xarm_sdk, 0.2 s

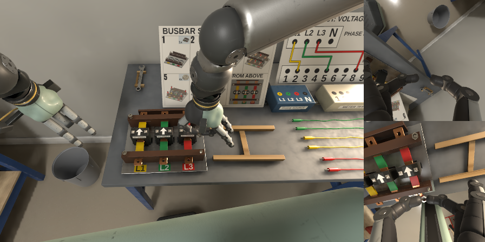R 374 -102 137, 0 0 -100, -28 -96 0, 7, tips 0 -14 129, 23 90 139, 0 11 130, -23 90 139. L 477 280 174, 33 4 -94, 72 63 28, 19, tips 0 20 129, 23 -103 129, 0 -18 130, -23 -103 129. Base. Head -9 56. Camera 123 -9 593, 55 -9 -83, -16 -99 0
right.set_servo_cartesian([373.7, -102.0, 137.1, -179.8, 0.3, -16.5])
right.set_gripper_position(47)
right.move_thumb(0.0, -13.9, 129.1)
right.move_index(23.0, 90.1, 138.9)
right.move_middle(0.0, 10.8, 130.4)
right.move_ring(-23.0, 90.2, 138.7)
left.set_servo_cartesian([476.6, 279.8, 174.3, 163.5, 10.3, 128.2])
left.set_gripper_position(131)
left.move_thumb(0.0, 19.6, 128.6)
left.move_index(23.0, -102.6, 129.0)
left.move_middle(0.0, -17.5, 130.4)
left.move_ring(-23.0, -102.6, 128.9)
base.move(0.0, 0.0, 0.0)
head.move(-8.9, 55.9)

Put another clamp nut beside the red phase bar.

right.set_servo_cartesian([374.1, -102.2, 136.9, -179.8, 0.4, -16.5])
right.set_gripper_position(0)
right.move_thumb(0.0, -11.7, 127.4)
right.move_index(23.0, 90.0, 139.0)
right.move_middle(0.0, 7.8, 128.6)
right.move_ring(-23.0, 90.4, 138.6)
left.set_servo_cartesian([476.9, 279.6, 174.1, 163.5, 10.3, 128.2])
left.set_gripper_position(132)
left.move_thumb(0.0, 19.4, 128.6)
left.move_index(23.0, -102.4, 129.3)
left.move_middle(0.0, -17.2, 130.4)
left.move_ring(-23.0, -102.4, 129.3)
base.move(-7.9, 13.3, -3.3)
head.move(-8.8, 55.9)
